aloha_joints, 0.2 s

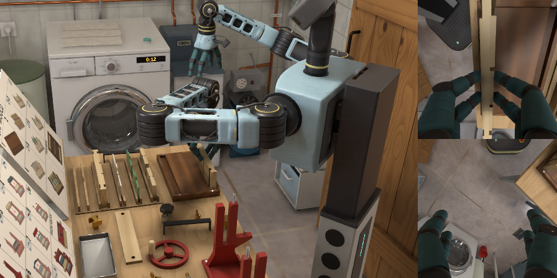R joints 85 34 -60 80 -100 115 132, 538 -207 229, 0 0 -100, 0 100 0, 112, tips 19 -66 131, 19 66 131, -19 66 131, -19 -66 131. L joints 87 35 -94 121 -94 86 135, 357 68 75, -2 0 -100, 66 75 -2, 11, tips 19 14 130, 19 -14 131, -19 -14 131, -19 14 130. Torso joints 699. Base. Camera -449 1347 955, 46 -75 -48, -84 -54 4
[1.519, 0.611, -1.640, 2.112, -1.641, 1.504, 2.351, 0.10, 0.019, 0.014, 0.130, 0.019, -0.014, 0.131, -0.019, -0.014, 0.131, -0.019, 0.014, 0.130, 1.481, 0.598, -1.051, 1.388, -1.744, 2.015, 2.302, 1.00, 0.019, -0.066, 0.131, 0.019, 0.066, 0.131, -0.019, 0.066, 0.131, -0.019, -0.066, 0.131, 0.699, 0.000, 0.000, 0.000]

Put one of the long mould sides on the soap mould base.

[1.508, 0.626, -1.646, 2.128, -1.661, 1.488, 2.352, 0.00, 0.019, -0.006, 0.120, 0.019, 0.019, 0.110, -0.019, 0.020, 0.110, -0.019, -0.017, 0.112, 1.481, 0.598, -1.052, 1.388, -1.744, 2.015, 2.302, 1.00, 0.019, -0.066, 0.131, 0.019, 0.066, 0.131, -0.019, 0.066, 0.131, -0.019, -0.066, 0.131, 0.699, 0.000, 0.000, 0.000]
